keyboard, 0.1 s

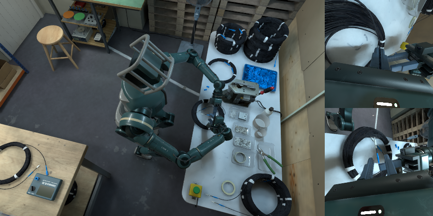R 324 1208 528, -23 60 77, 9 -77 63, 30. L 359 1238 563, -10 63 -77, -8 -77 -63, 2. Base. Camera 2053, 0 90 44, 100 0 0

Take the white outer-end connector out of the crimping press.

R> f2 w1 x8 L> x2
